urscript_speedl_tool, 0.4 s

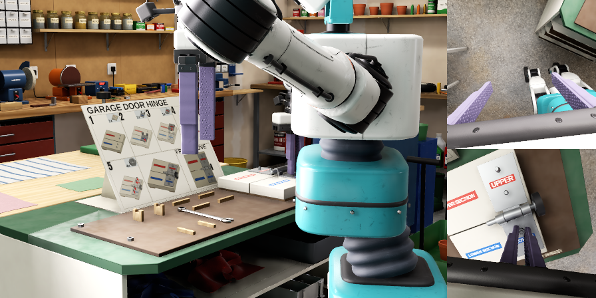R 206 374 1853, 0 100 1, 93 0 37, 12. L -38 153 1000, 0 100 0, 16 0 99, 128. Base. Camera 437, 0 17 99, 100 0 0

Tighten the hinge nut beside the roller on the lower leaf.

speedl(in_tool([0.000, 0.000, 0.001, 0.01, 0.00, 2.23]), a=5) # right
rq_move(255) # right
speedl(in_tool([0.000, 0.000, 0.000, 0.00, 0.00, 0.00]), a=5) # left
rq_move(0) # left
set_base([0.000, 0.000, 0.000])
